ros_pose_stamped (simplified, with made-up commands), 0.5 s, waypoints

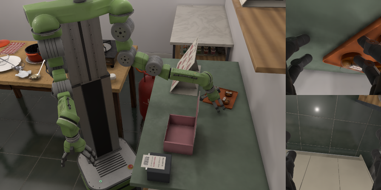R 481 -265 129, 5 -2 -100, 50 87 1, 126, tips 19 -74 146, 18 74 147, -18 74 146, -18 -74 147. L 432 669 26, 18 44 -88, -92 39 1, 73, tips 18 45 147, 18 -44 146, -18 -44 147, -18 44 147. Base. Camera 1316 -349 1098, -70 37 -61, 49 87 -4
right_pose: {position: {x: 0.4811, y: -0.2653, z: 0.1287}, orientation: {x: 0.257, y: 0.966, z: -0.004, w: 0.027}}
right_gripper: {position: 0.1261}
right_thumb: {thumb_x: 0.0186, thumb_y: -0.0739, thumb_z: 0.1463}
right_index: {index_x: 0.0184, index_y: 0.0739, index_z: 0.1466}
right_middle: {middle_x: -0.0184, middle_y: 0.0739, middle_z: 0.1464}
right_ring: {ring_x: -0.0184, ring_y: -0.0741, ring_z: 0.1466}
left_pose: {position: {x: 0.4325, y: 0.6692, z: 0.0264}, orientation: {x: -0.534, y: 0.809, z: 0.139, w: 0.202}}
left_gripper: {position: 0.0725}
left_thumb: {thumb_x: 0.0182, thumb_y: 0.0446, thumb_z: 0.1467}
left_index: {index_x: 0.0184, index_y: -0.0439, index_z: 0.1465}
left_middle: {middle_x: -0.0184, middle_y: -0.0441, middle_z: 0.1466}
left_ring: {ring_x: -0.0184, ring_y: 0.0436, ring_z: 0.1467}
base: {forward: 0.0000, left: 0.0000, turn_left: 0.000}

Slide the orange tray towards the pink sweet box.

right_pose: {position: {x: 0.4818, y: -0.2648, z: 0.1285}, orientation: {x: 0.257, y: 0.966, z: -0.003, w: 0.027}}
right_gripper: {position: 0.1258}
right_thumb: {thumb_x: 0.0186, thumb_y: -0.0741, thumb_z: 0.1465}
right_index: {index_x: 0.0184, index_y: 0.0742, index_z: 0.1464}
right_middle: {middle_x: -0.0184, middle_y: 0.0743, middle_z: 0.1460}
right_ring: {ring_x: -0.0184, ring_y: -0.0743, ring_z: 0.1463}
left_pose: {position: {x: 0.4562, y: 0.6097, z: 0.0264}, orientation: {x: -0.461, y: 0.858, z: 0.107, w: 0.199}}
left_gripper: {position: 0.0687}
left_thumb: {thumb_x: 0.0188, thumb_y: 0.0407, thumb_z: 0.1462}
left_index: {index_x: 0.0184, index_y: -0.0440, index_z: 0.1469}
left_middle: {middle_x: -0.0184, middle_y: -0.0443, middle_z: 0.1468}
base: {forward: -0.0001, left: 0.0001, turn_left: 0.000}
